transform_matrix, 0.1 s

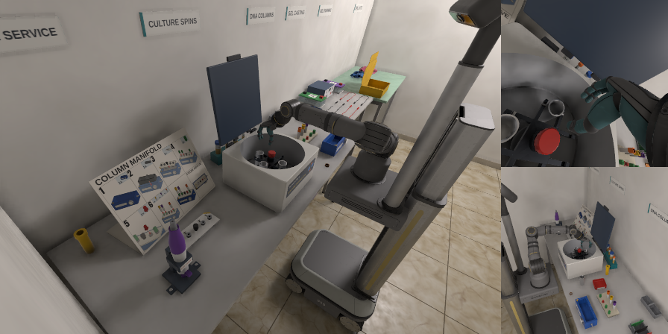R 497 178 960, 0 0 -100, 97 -25 0, 50, tips 13 8 104, 18 70 106, 4 71 106. Base. Camera 23 1004 1517, 44 -67 -60, -81 -58 5
matrix: 0.254 0.967 0.003 0.497 0.967 -0.254 -0.005 0.178 -0.004 0.004 -1.000 0.960; gripper: 0.050; thumb: 0.013 0.008 0.104; index: 0.018 0.070 0.106; middle: 0.004 0.071 0.106
base: 0.000 0.000 0.000

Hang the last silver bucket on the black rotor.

matrix: 0.073 0.997 0.004 0.470 0.997 -0.073 -0.005 0.129 -0.004 0.005 -1.000 0.970; gripper: 0.051
